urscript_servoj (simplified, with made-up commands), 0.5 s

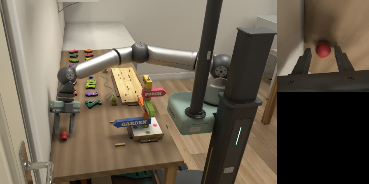R joints -57 87 81 63 -59 64 -88, -32 696 31, -48 11 -87, 27 -92 -27, 46. Torso joints 476. Base. Camera -915 607 679, 86 -21 -48, -21 -98 4
servoj([-0.9933, 1.5156, 1.4116, 1.0948, -1.0302, 1.1240, -1.5364])
rq_move(149)
set_torso([0.476])
set_base([0.000, 0.000, 0.0000])

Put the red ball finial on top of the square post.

servoj([-1.0091, 1.5281, 1.3982, 1.0838, -1.0338, 1.1107, -1.5352])
